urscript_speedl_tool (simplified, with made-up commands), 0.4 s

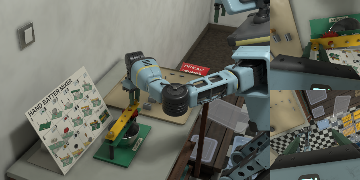R 477 722 1909, 0 100 0, 52 0 86, 110. L 3 915 1357, 0 100 0, -67 0 -74, 26. Base. Camera 1067, 0 53 85, 100 -1 0

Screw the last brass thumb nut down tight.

right: speedl(in_tool([0.000, 0.000, 0.000, 0.00, 0.00, 0.00]), a=5)
right: rq_move(0)
left: speedl(in_tool([0.000, 0.000, 0.000, 0.00, 0.00, -0.03]), a=5)
left: rq_move(161)
set_base([0.000, 0.000, 0.000])
